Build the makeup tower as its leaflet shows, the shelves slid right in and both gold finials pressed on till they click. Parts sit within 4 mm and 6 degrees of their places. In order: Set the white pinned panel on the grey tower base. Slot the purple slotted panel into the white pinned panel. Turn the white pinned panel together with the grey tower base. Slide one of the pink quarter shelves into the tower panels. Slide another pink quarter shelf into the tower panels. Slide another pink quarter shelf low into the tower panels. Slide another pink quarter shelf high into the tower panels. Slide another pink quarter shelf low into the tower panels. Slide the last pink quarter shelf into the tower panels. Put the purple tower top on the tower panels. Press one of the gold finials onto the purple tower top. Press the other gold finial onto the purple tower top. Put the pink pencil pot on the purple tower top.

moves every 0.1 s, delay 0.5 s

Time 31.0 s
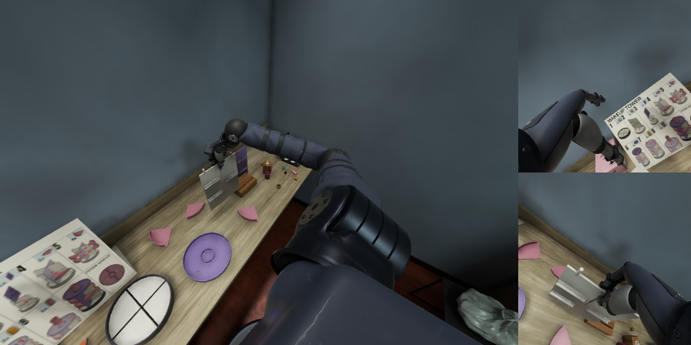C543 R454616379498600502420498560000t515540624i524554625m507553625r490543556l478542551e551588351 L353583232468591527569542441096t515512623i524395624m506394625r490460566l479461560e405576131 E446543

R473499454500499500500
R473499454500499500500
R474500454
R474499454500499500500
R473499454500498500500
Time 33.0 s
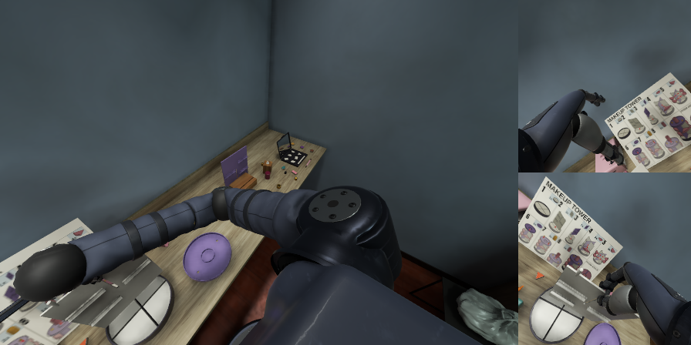C543 R398621282498600502416497554000t515540624i524554625m507553625r490543556l478542551e473600323 L353583232468591527569542441096t515512623i524395624m506394625r490460566l479461560e406576131 E446543

hold
hold
hold
R500499501
hold
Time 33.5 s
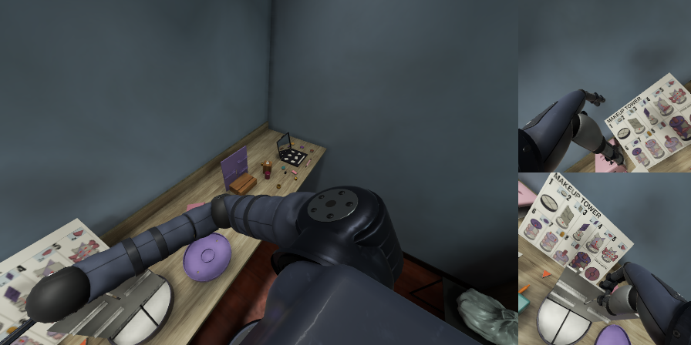C543 R396630280498600501415497553000t515540624i524554625m507553625r490543556l478542551e475603321 L353583232468591527569542441096t515512623i524395624m506394625r490460566l479461560e405576130 E446543

R501499501
R502500502499499501500
R503500503498498502500
R503500504498498502500
R503500503498498501500
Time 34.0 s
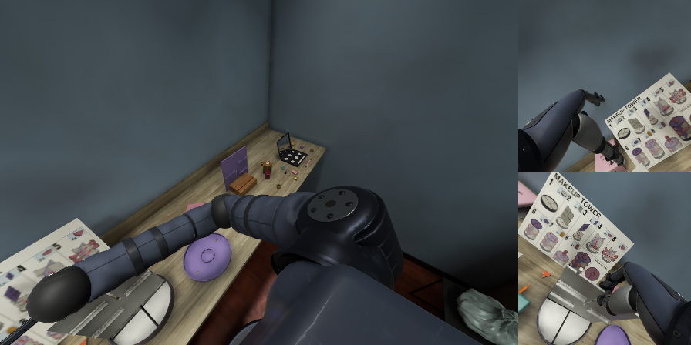C543 R396630280498600501415497553000t515540624i524554625m507553625r490543556l478542551e475603321 L353583232468591527569542441096t515512623i524395624m506394625r490460566l479461560e405576131 E446543

R502500502
R501502500
R500504500
R500505500
R501504500
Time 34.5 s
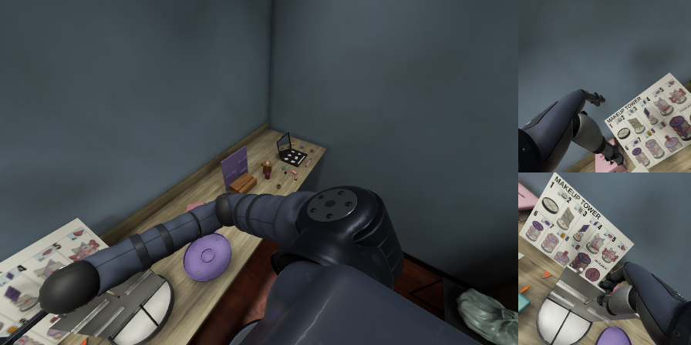C543 R397630281495600498414497551000t515540624i524554625m507553625r490543556l478542551e478604324 L353583232468591527569542441096t515512623i524395624m506394625r490460566l479461560e405576130 E446543

R501502501
R502501502
R502500503
hold
R500501500
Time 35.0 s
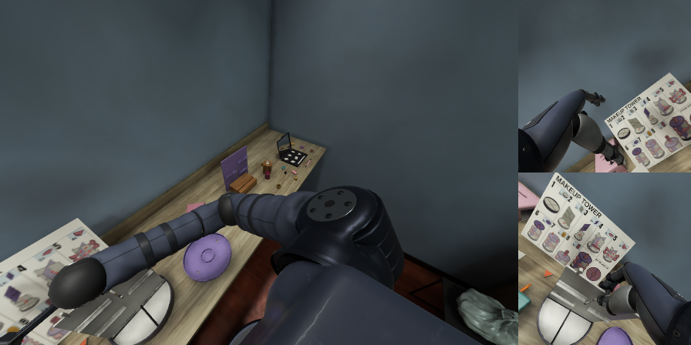C543 R398632281496600498414497551000t515540624i524554625m507553625r490543556l478542551e479605324 L353583232468591527569542441096t515512623i524395624m506394625r490460566l479461560e405576131 E446543

R499503498501500499500
R498502497502500499500
R498500497
hold
R500499499
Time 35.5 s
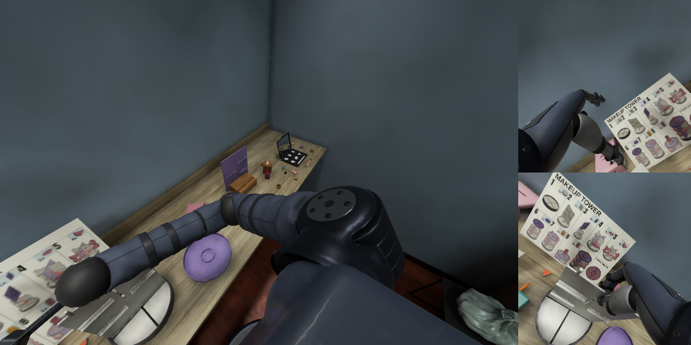C543 R398633282495600498414497551000t515540624i524554625m507553625r490543556l478542551e480605324 L353583232468591527569542441096t515512623i524395624m506394625r490460566l479461560e405576131 E446543

hold
hold
hold
R500501499
R500503499
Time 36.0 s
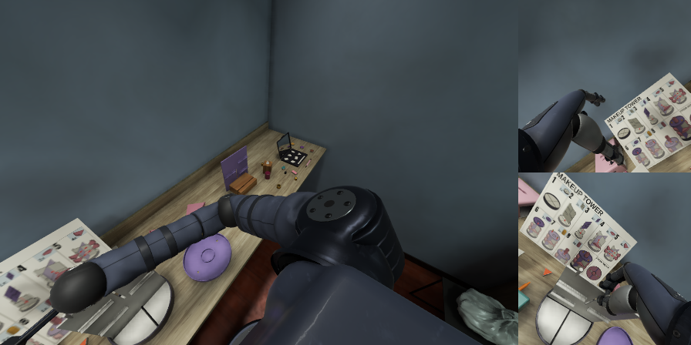C543 R397634281496600500414497551000t515540624i524554625m507553625r490543556l478542551e478605323 L353583232468591527569542441096t515512623i524395624m506394625r490460566l479461560e405576131 E446543

R500504499
R500505500
R500505499
R500505499t503516494m499493497
R500505499
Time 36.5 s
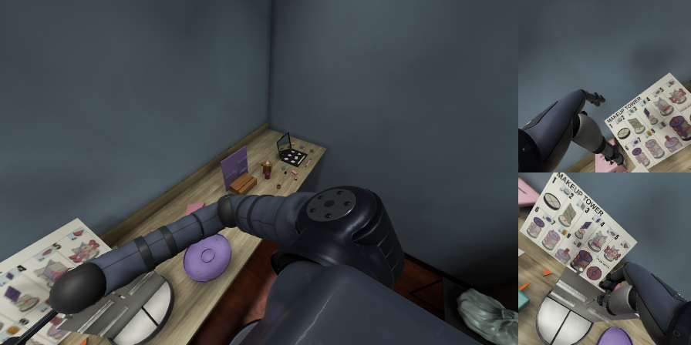C543 R397634281496600500414497551000t515540624i524554625m507553625r490543556l478542551e478605323 L353583232468591527569542441096t515512623i524395624m506394625r490460566l479461560e405576131 E446543

R500505499
R499504499
hold
hold
R501501501
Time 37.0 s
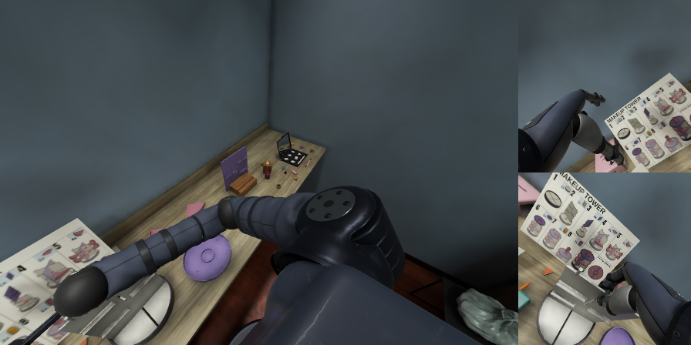C543 R397637281496600500414497551000t515540624i524554625m507553625r490543556l478542551e479606322 L353583232468591527569542441096t515512623i524395624m506394625r490460566l479461560e405576131 E446543

hold
Rt502512496i498493498m499495498
Rt500504499i499498499m500498499
Rt500499500i500501500m500501500
Rt500498500i500502500m500502500
Rt500497500i500503500m500503500
Rt500496500i500504500m500504500
R500500500t500489500i500511500m500512500r500500503l500498504
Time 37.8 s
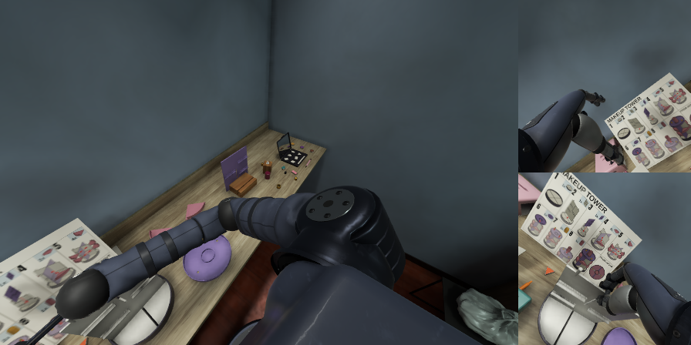C543 R396639280496600500414497551000t515539624i524554626m507554625r490543556l478542551e479607322 L353583232468591527569542441096t515512623i524395624m506394625r490460566l479461560e405576131 E446543

Rr500499503l500499503
Rr500498507l501498506
Rm499502500r500499504l501500503
Rl500500503
Rr500500502l500500502
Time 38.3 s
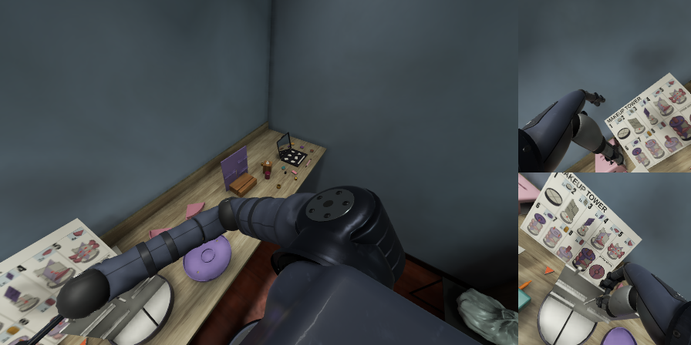C543 R397639280496600500414497551011t515534624i524560626m507560625r490543556l478541551e479607321 L353583232468591527569542441096t515512623i524395624m506394625r490460566l479461560e405576131 E446543

hold
Rr500500502
Rr500500502l501500501
hold
hold
Rr500499501l500499501
